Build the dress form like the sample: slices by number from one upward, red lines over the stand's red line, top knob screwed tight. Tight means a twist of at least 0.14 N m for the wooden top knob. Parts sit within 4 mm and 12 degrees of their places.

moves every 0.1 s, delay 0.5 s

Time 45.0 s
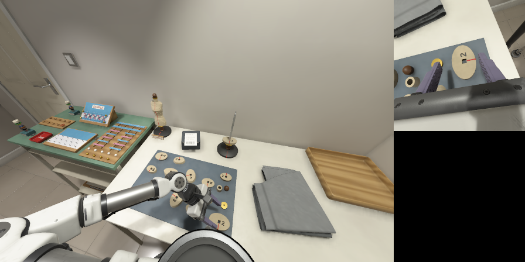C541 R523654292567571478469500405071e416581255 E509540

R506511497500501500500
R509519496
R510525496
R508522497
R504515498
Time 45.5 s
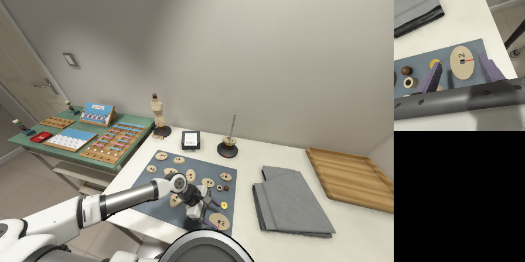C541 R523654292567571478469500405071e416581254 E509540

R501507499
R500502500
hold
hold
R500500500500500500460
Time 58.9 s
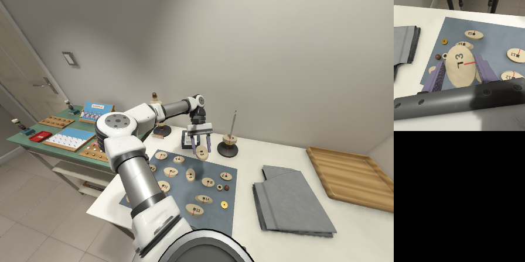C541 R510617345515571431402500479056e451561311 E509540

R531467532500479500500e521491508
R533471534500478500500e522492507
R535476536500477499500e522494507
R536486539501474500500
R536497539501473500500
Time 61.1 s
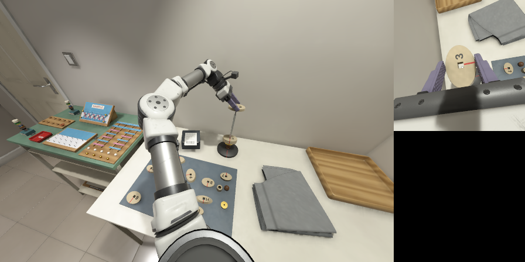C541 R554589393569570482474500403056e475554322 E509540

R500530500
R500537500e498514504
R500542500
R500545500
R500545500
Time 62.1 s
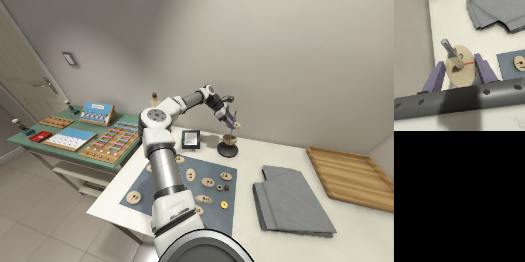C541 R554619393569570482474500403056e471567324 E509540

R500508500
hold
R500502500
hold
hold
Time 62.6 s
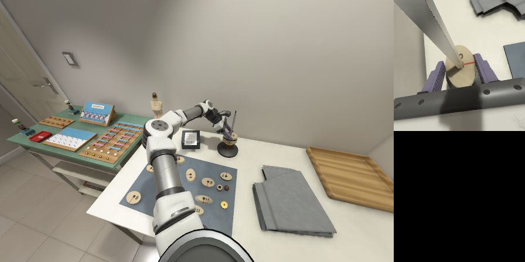C541 R554637393569570482474500403056e471577326 E509540

R500502500500500501536
hold
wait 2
R500499500
hold
hold
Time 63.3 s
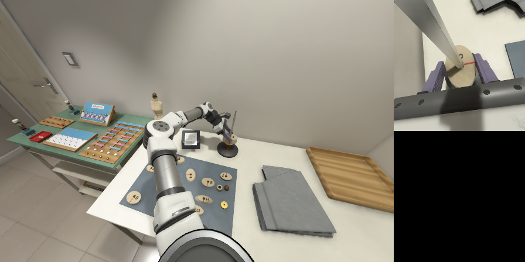C541 R554639393568571482474500403056e472578326 E509540

hold
R498497501
R494492502
R487485503
R481478504
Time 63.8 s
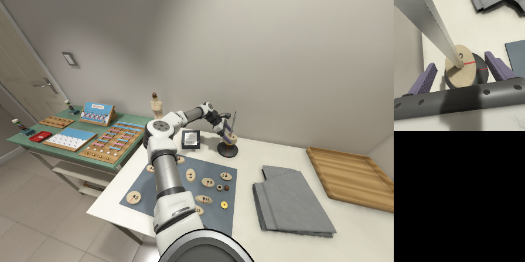C541 R554640393568571482474500403092e472578326 E509540

R476479500500498500500
R472489490500496500500
R468502478500494499500
R465513470500493499500e455491470
R463518465499493500500
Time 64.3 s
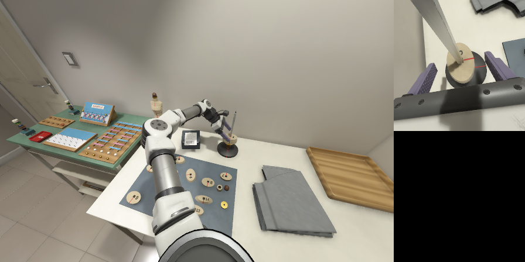C541 R550635393568571482474500403092e470576326 E509540

R463519464499493500500
R463518464500492500500
R462517464500492500500
R461516464500493500500e469494459
R460516465500493500500
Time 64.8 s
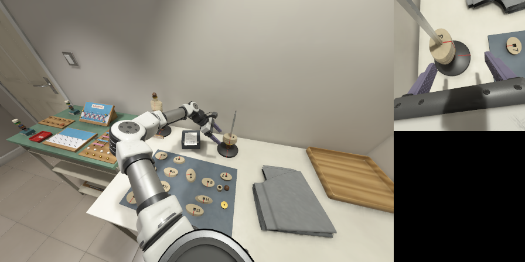C541 R533634384570571489484500401092e454570315 E509540

R461515465499492500500
R461516465499492500500
R464515467500493500500
R470513472500495500500
R478511479500496500500
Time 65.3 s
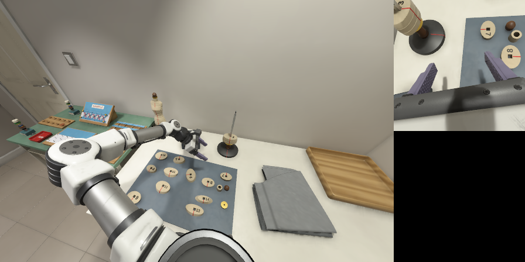C541 R512644364571571499498501400092e433568294 E509540

R486507486
R492503493499499500500
R497501497
hold
hold
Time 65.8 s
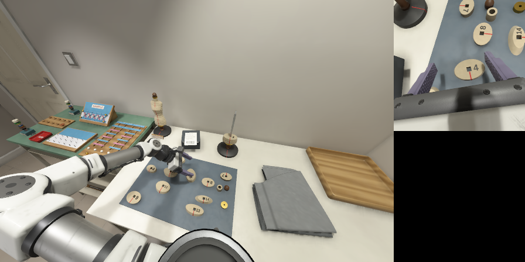C541 R494652347570571508511501401092e421568270 E509540

hold
R503505501
R506511501
R510519501e502506511
R511524501e503511515
R508521501
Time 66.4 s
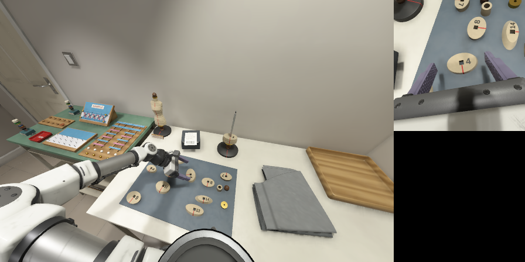C541 R491653344570571509513500401092e419569265 E509540

R504514500
R501507500
hold
hold
R500500500
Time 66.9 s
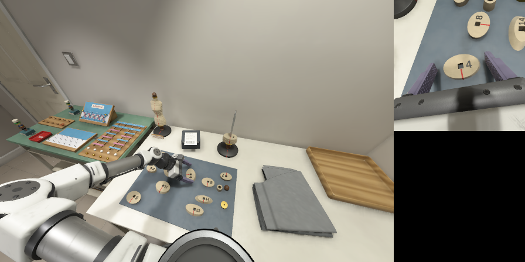C541 R495662344570571509513500401092e420572269 E509540

R500500500500500500460
R500500500500500500460
R500500500500500500460
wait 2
R500500500500500500460
R500500500500500500490
R500500500500500500490
R500500500500500500490
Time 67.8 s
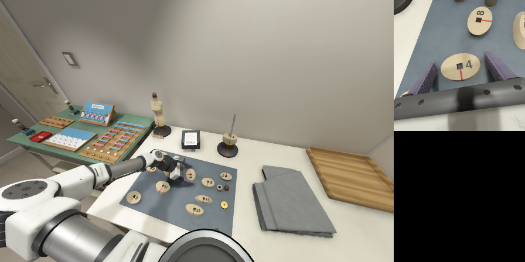C541 R495664344570571509513500401092e420575271 E509540

Re497510494
Re495521490
Re494528486
hold
R500500500
hold
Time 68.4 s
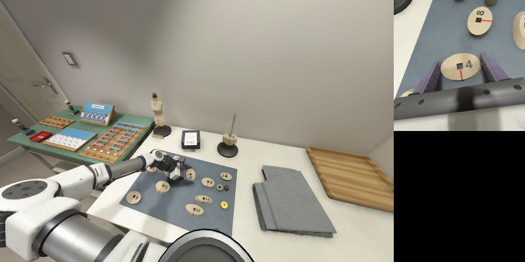C541 R495664344570571509513500401077e420575271 E509540

hold
hold
hold
R500500501
Re498569472
R500499500501500501500e510623457
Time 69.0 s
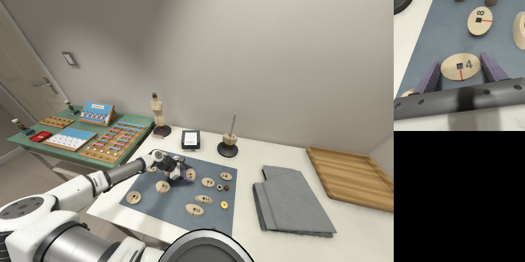C541 R495664344570571509513500401077e418583266 E509540

Re525623463
R496500502e529585480
R498500501e523548493
R499495501e511520499
R501489501
R504479503500497500500
R508471507500492499500
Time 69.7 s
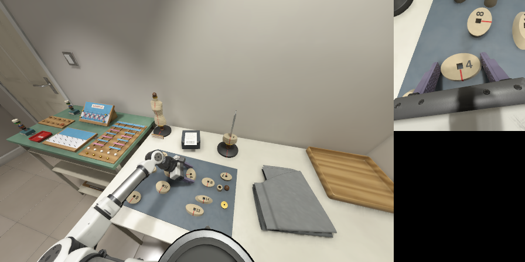C541 R496664344570571509513500401077e423618255 E509540

R516465514500488499500
R524464521500485500500
R528463524500485500500
R528461524501485499500
R527460524501486499500
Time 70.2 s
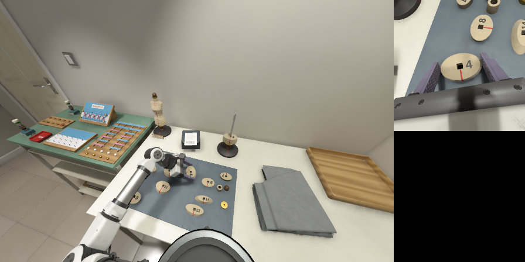C541 R496658345569571512517500401077e428630254 E509540

R526459523500487499500e502478534
R526459522500487499500e504476535
R525459521500487500500e505473535
R524459521501488500500e508468536
R524458521501488499500
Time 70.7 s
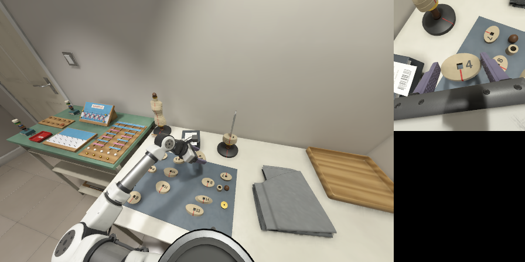C541 R509637357564571530542500409077e426621265 E509540

R524458521500488499500
R524459521500488500500
R525459522500487500500
R525460522500486500500
R526461522500485500500
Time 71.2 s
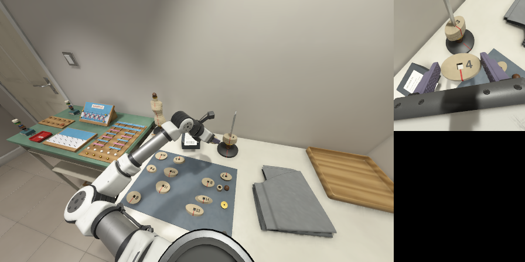C541 R523615369555571544562501422077e428606284 E509540

R527465523501484499500
R526476523501484500500
R524489522500483500500
R521504519500484500500e531490521
R516515515501485500500e526503518
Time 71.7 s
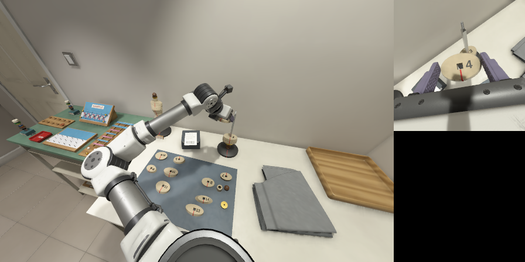C541 R536593381543571556579500439077e438585303 E509540

R511513510501489500500e520503513
R508505506500493500500
R504500503
R501500501500499500500
hold
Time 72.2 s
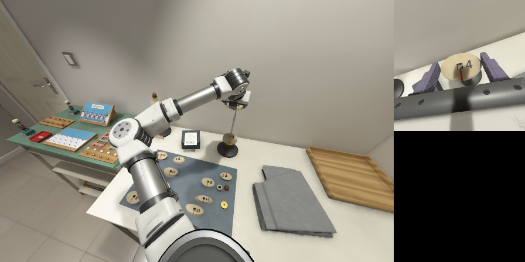C541 R549586393524571566594500466077e456570317 E509540

hold
R500505500
R500510500
R500515500
R500517500
R500517500
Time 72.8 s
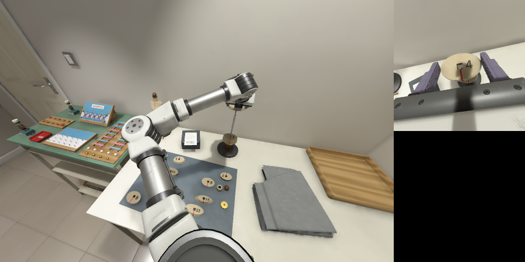C541 R552588395518571568597500475077e462570321 E509540

R501518499
R500521500
R500526500
R500533500
R500541500
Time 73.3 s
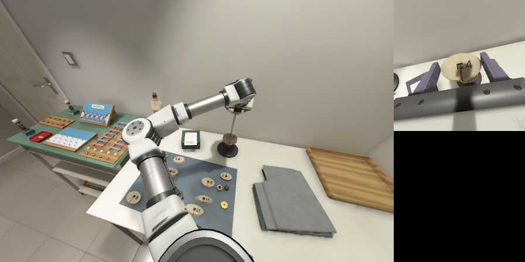C541 R552594395517571568597500475077e461573321 E509540

R500543500
R500543500
R500541500
R500538499
R500529499
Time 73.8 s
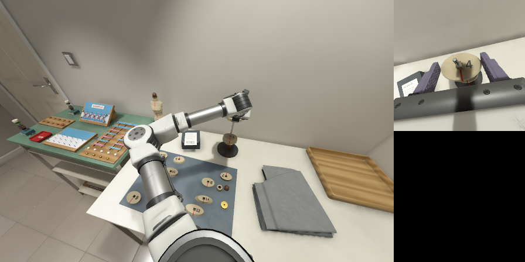C541 R552607395517571568597501475077e460580321 E509540

R500519500
R500512500
R500508500
R500504500
hold
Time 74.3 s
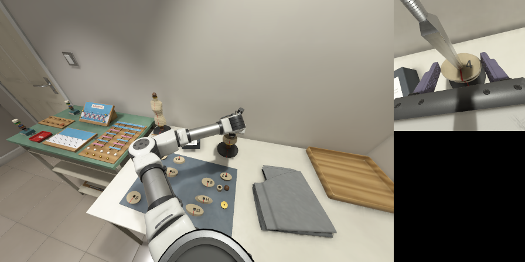C541 R552630395517571568597501475077e459593320 E509540

hold
R500501500499500500511
hold
hold
hold
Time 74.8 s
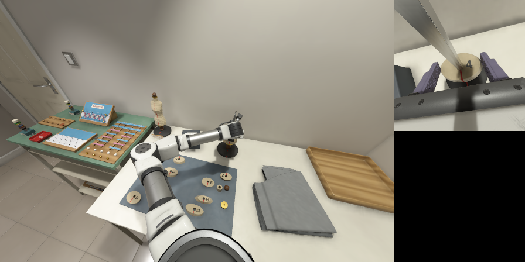C541 R552636395517571569597500475077e459597319 E509540

hold
hold
hold
hold
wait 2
R499497498
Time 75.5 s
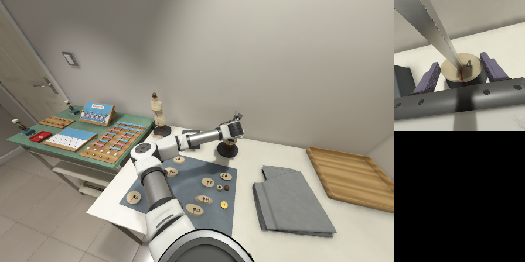C541 R552636395518571568597500475077e459597319 E509540

R498492494
R496485488500499500500
R494477482500497500500
R487478478500492500500
R476488478500483500500e495491497
R465501480500475500500e495495497
R455512482500469501500e496504497
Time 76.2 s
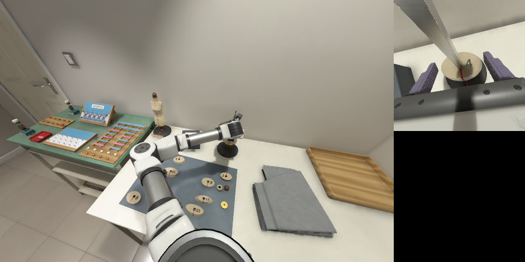C541 R552635394518571568597500475088e458596319 E509540

R449518484500466501500e497508497
R448521485500465500500e496492498
R448523486500465500500e498478500
R448522487499465501500
R448522488499465501500
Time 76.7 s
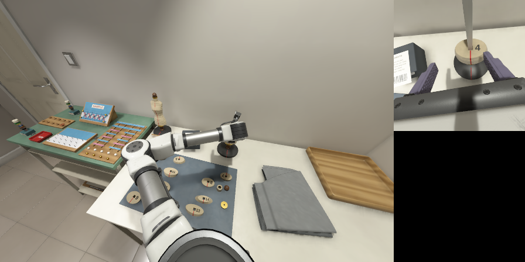C541 R542628383501571570600500498088e454592317 E509540

R448523490499465500500
R449522492500466500500
R450521493500466501500e501459504
R454519494499469501500e517409512
R460512496500473500500e514441507
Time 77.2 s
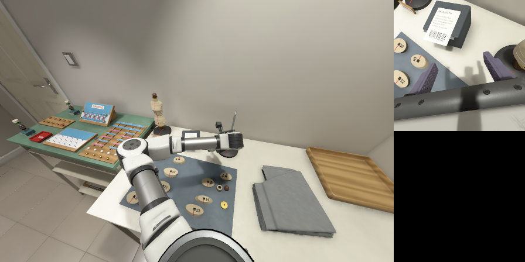C541 R514638374459571558582501558088e452589316 E509540

R472511496500479499500e501491499
R481508497500486499500e498502499
R490504498500493500500e500499500
Re502498501
hold
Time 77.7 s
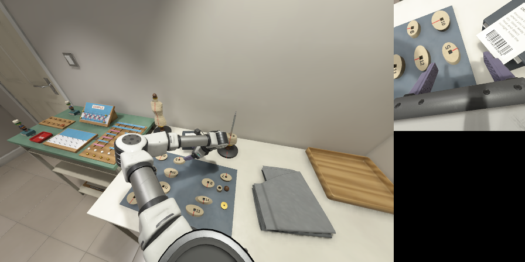C541 R487651370432570522533501595088e454577316 E509540

hold
hold
R497504501500500500473
R493510501
R489518501
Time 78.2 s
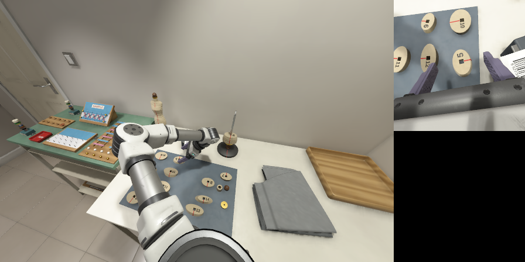C541 R478653368429570507510501600088e454573316 E509540

R488523502
R491521501500499500500
R496515500
R499508500
hold
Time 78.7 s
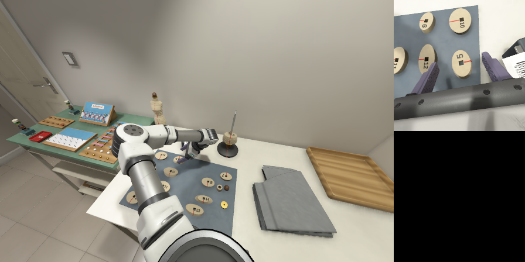C541 R476656369429570506510501600076e454574316 E509540

hold
R501500500500500500460
R500500500500500500460
R500500500500500500460
R500499500500500500460
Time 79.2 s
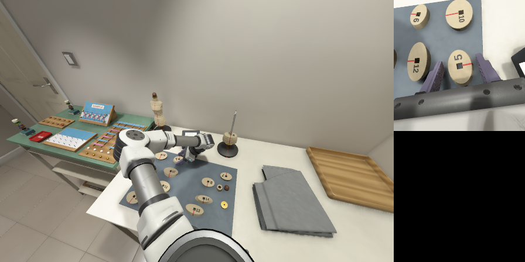C541 R473664369429570506509501600061e453579316 E509540

R500499500500500500490
R500500500500500500490
R500499500500500500490
R500494500
R501487500500502500500
R503480501500508500500
R506474503500515500500
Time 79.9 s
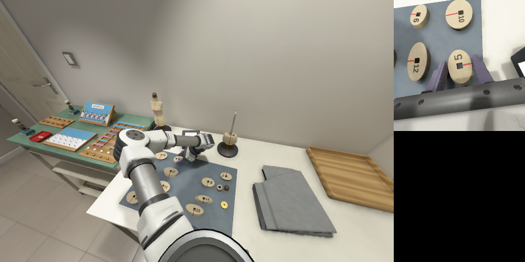C541 R473664369429570506509501600046e453579316 E509540

R513471506500523500500
R520469508500529500500
R525468509500532500500
R528467509500533499500
R529465509500533499500e484484479
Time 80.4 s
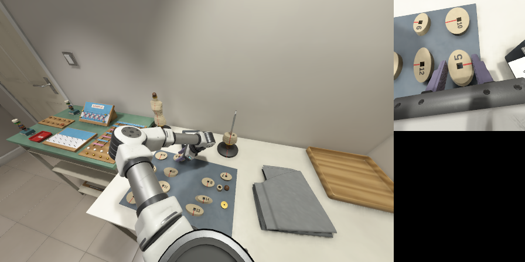C541 R474657369430570512517501598046e452575315 E509540

R530463510500533500500e477498477
R530462510500532500500e478501477
R531461510500532500500e480502478
R532460510500533500500e481504479
R531460510500533500500e485498480
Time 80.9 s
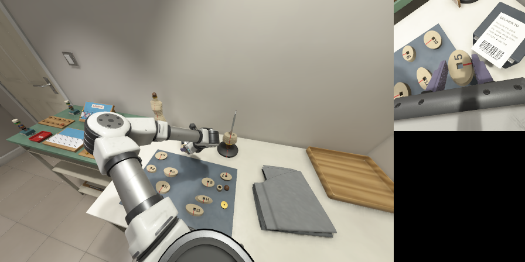C541 R486640374447571547567501574046e448559307 E509540

R531461509500533500500e490492482
R532462509500533499500e493491485
R532463509500533499500
R532465509500533500500
R532467508500533500500
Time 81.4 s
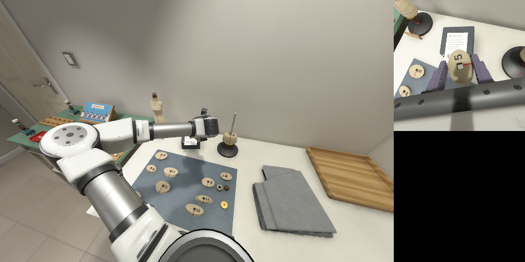C541 R503619380484571568598501522046e437559296 E509540

R531470508500533499500
R531474508501534499500
R530479507501534500500
R530484507500533500500
R529488506500533500500
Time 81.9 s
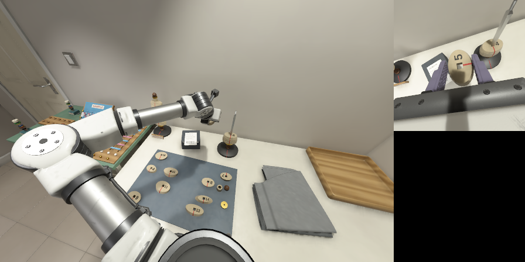C541 R520598384527571565592500461046e434555290 E509540

R528494506501533500500
R527499506501533500500
R526505505500533501500
R524508505500532501500
R519508504501527500500
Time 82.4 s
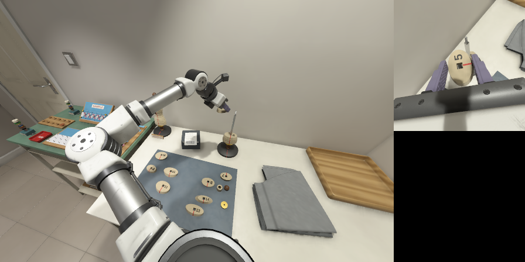C541 R537586389561571536552499415046e440567302 E509540

R513506503501522500500
R508502502500515500500
R505500501500509500500
R501499500
R500499500
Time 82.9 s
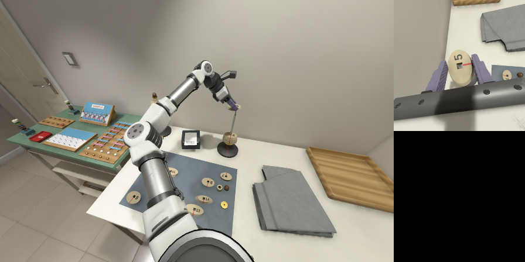C541 R551587391570571495494499400046e461576321 E509540

hold
hold
R500506501e498499499
R499511501
R499516501
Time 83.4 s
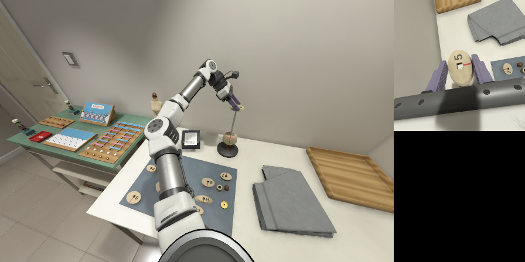C541 R554588392568570481474500404046e474576327 E509540

R500518500
R500519500
R500520500
R500527500
R500534500
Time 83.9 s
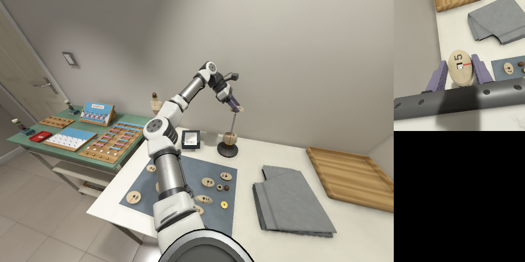C541 R554591392568570481474500403046e474576327 E509540

R500541500
R500545500
R500545500
R500542500
R500534500
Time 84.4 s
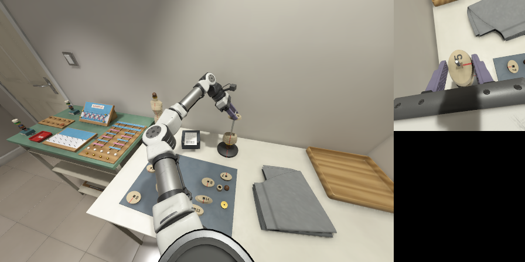C541 R554604392568571481474500403046e472582327 E509540

R499524500
R499515500
R500509500
R500504500
hold
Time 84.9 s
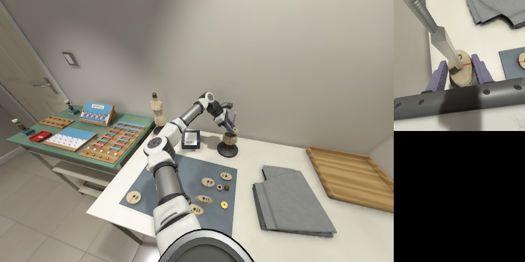C541 R554627392568570481474499403046e470595325 E509540

hold
R500501500500501500511
hold
R501501500500500501500
hold
hold
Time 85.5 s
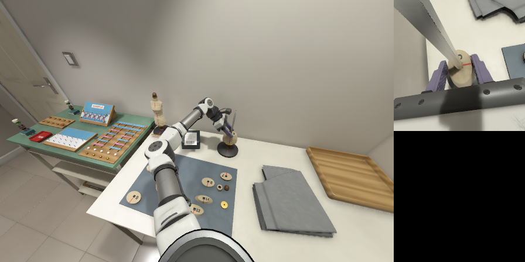C541 R554633392569570481474500403046e470599325 E509540

hold
R499499500
R496495501
R491490503
R485482504
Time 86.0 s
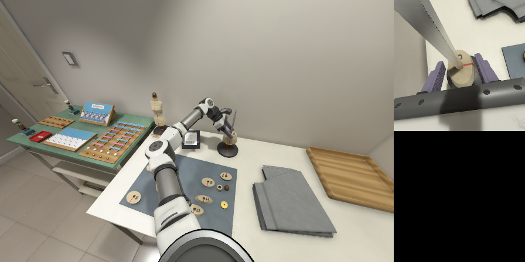C541 R554633392568571481474500404057e470599325 E509540

R480478504
R472483500500501500500
R464491495500502500500
R457502489500502500500
R453510485500503500500
R452514483
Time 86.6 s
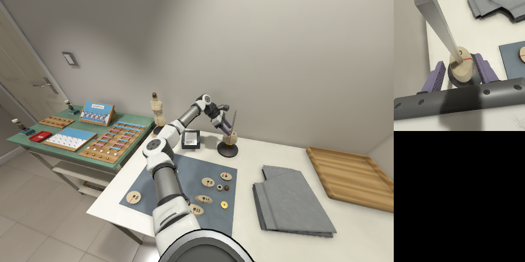C541 R549627393568571481474500404057e469597325 E509540

R452515482499502500500
R452515482499503500500
R452515483500503500500
R452515483500503500500
R452515482
